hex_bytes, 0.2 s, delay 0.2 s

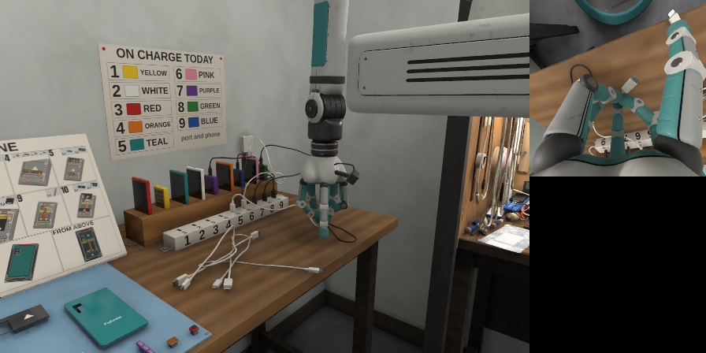R 131 284 779, 0 100 0, -90 0 43, 0, tips 0 -4 132, 96 -31 142, 5 6 133, -7 10 147, -16 -6 150. Base. Camera 354, 0 23 97, 100 1 0

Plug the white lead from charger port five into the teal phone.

800800800800800800FFF8008008007C5813815800800800800800800800800800800800800
